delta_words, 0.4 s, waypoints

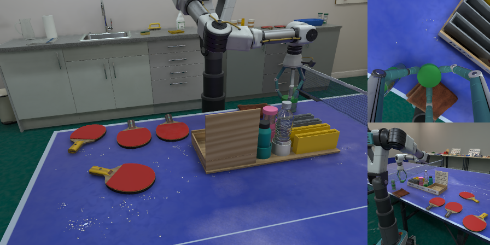R 461 467 1171, 0 100 0, -96 0 -29, 48, tips 0 -29 198, 27 17 199, -26 16 198. Base. Camera 576, -2 44 90, 100 4 0

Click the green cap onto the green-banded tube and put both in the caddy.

R right 40 up 54 away 73 tipaway 0 close 15t500537487i451468475m549472477 B500500500
